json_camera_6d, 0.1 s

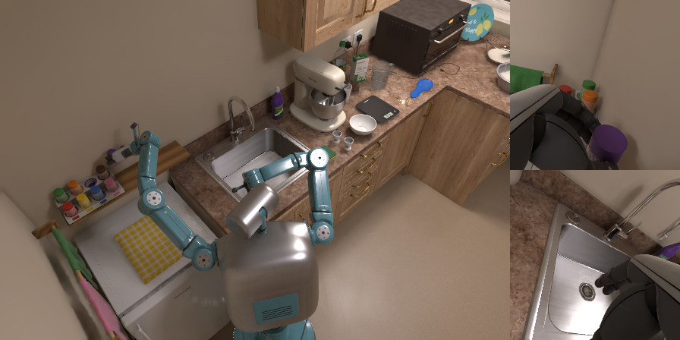R -28 88 1690, 6 66 75, -19 -73 66, 96, tips 15 -12 123, 21 106 124, 4 106 125. L -641 -69 1654, -64 2 77, 59 -63 50, 34, tips 15 -22 124, 21 -72 125, 4 -70 125. Base. Camera 2399, -6 -66 -75
{"right": {"position": [-0.028, 0.088, 1.690], "rotation": [-0.979, 0.186, -0.084, -0.195, -0.730, 0.655], "gripper": 0.096, "thumb": [0.015, -0.012, 0.123], "index": [0.021, 0.106, 0.124], "middle": [0.004, 0.106, 0.125]}, "left": {"position": [-0.641, -0.069, 1.654], "rotation": [-0.495, -0.775, -0.393, 0.591, -0.632, 0.501], "gripper": 0.034, "thumb": [0.015, -0.022, 0.124], "index": [0.021, -0.072, 0.125], "middle": [0.004, -0.070, 0.125]}, "base": [0.000, 0.000, 0.000]}

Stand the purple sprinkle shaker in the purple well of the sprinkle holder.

{"right": {"position": [-0.028, 0.088, 1.690], "rotation": [-0.979, 0.186, -0.084, -0.195, -0.730, 0.655], "gripper": 0.096, "thumb": [0.015, -0.012, 0.123], "index": [0.021, 0.106, 0.124], "middle": [0.004, 0.106, 0.125]}, "left": {"position": [-0.655, -0.074, 1.630], "rotation": [-0.474, -0.791, -0.386, 0.632, -0.611, 0.476], "gripper": 0.019, "thumb": [0.016, -0.034, 0.121], "index": [0.021, -0.063, 0.123], "middle": [0.004, -0.066, 0.124]}, "base": [0.000, 0.000, 0.000]}
